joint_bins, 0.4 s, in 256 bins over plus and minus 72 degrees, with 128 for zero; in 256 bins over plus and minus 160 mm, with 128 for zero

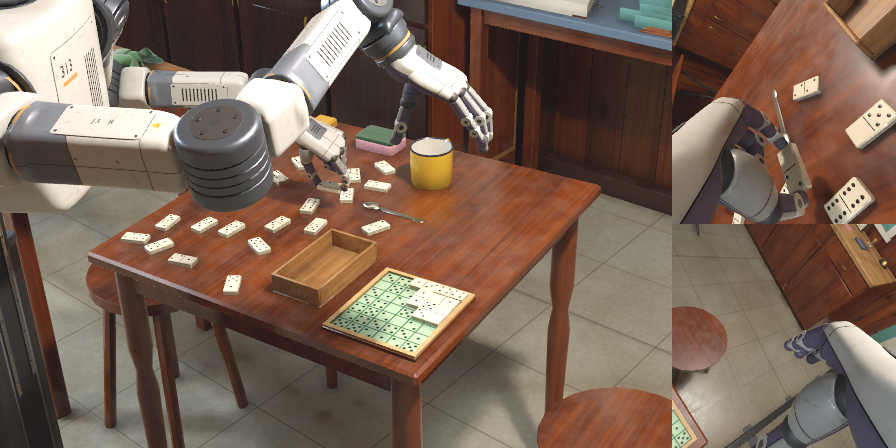R joints 90 14 -76 86 -126 91 -113, 625 17 375, 0 0 -100, 100 0 0, 96, tips 15 -12 123, 21 106 124, 4 106 125, -13 107 122, -28 104 102. L joints -31 43 23 111 51 -48 -30, 394 478 60, 13 24 -96, -93 37 -3, 30, tips 15 -15 124, 16 -75 125, 7 -45 63, -10 -43 56, -22 -42 50. Torso joints 736. Base. Camera 687 -1289 983, -14 86 -49, 99 13 -5

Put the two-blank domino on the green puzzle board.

128 128 128 128 128 128 128 255 128 128 128 128 128 128 128 128 128 128 128 128 128 128 128 154 115 102 138 96 110 148 38 128 128 128 128 128 128 128 128 128 128 128 128 128 128 128 128 128 128 128
